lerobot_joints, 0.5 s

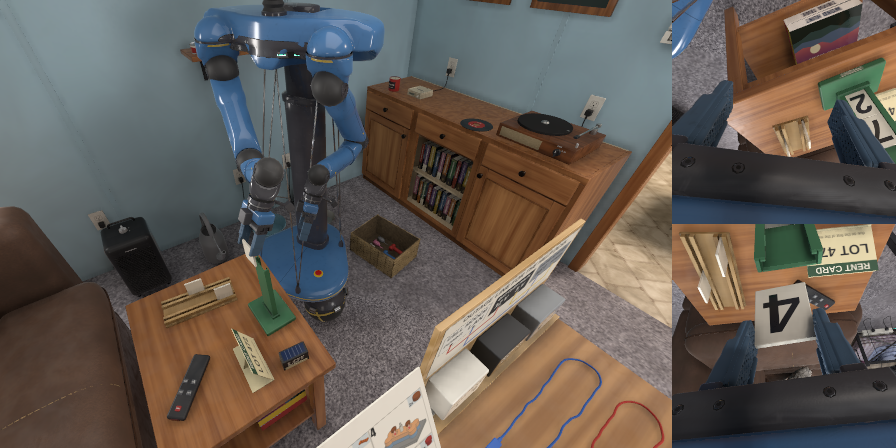R joints -50 45 75 -26 -111 63, 535 188 329, 39 -17 -91, 40 91 0, 55. L joints -1 -46 143 6 -73 -57, 258 188 160, 41 -11 -90, 79 54 29, 94. Torso joints 528. Base. Camera 1008 686 959, -69 -33 -65, -44 90 0
{"right_j1.pos": -50.2, "right_j2.pos": 44.9, "right_j3.pos": 75.0, "right_j4.pos": -25.9, "right_j5.pos": -110.7, "right_j6.pos": 62.6, "right_grip.pos": 58, "left_j1.pos": -1.4, "left_j2.pos": -45.7, "left_j3.pos": 143.5, "left_j4.pos": 6.2, "left_j5.pos": -73.1, "left_j6.pos": -57.3, "left_grip.pos": 100, "t1.pos": 527.6, "forward.pos": 0.0, "left.pos": 0.0, "turn_left.pos": 0.0}

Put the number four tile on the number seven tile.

{"right_j1.pos": -52.6, "right_j2.pos": 47.1, "right_j3.pos": 70.4, "right_j4.pos": -26.4, "right_j5.pos": -110.6, "right_j6.pos": 69.0, "right_grip.pos": 44, "left_j1.pos": -1.3, "left_j2.pos": -45.7, "left_j3.pos": 143.5, "left_j4.pos": 6.3, "left_j5.pos": -73.1, "left_j6.pos": -57.5, "left_grip.pos": 100, "t1.pos": 527.6, "forward.pos": 0.0, "left.pos": 0.0, "turn_left.pos": 0.0}
